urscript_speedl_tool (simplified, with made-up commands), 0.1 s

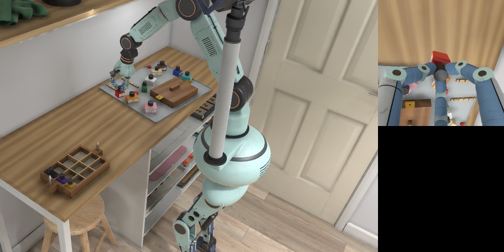R -200 952 1494, -18 98 6, -49 -14 86, 16, tips 0 -17 145, 13 8 144, -14 7 145. Base. Camera 1115, 8 60 79, 99 -13 0

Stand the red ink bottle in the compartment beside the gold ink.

speedl(in_tool([0.195, -0.214, -0.003, 0.03, 0.01, -0.15]), a=5)
rq_move(253)
set_thumb([0.000, 0.000, 0.000])
set_index([0.000, 0.000, 0.000])
set_middle([0.000, 0.000, 0.000])
set_base([0.000, 0.000, 0.00])
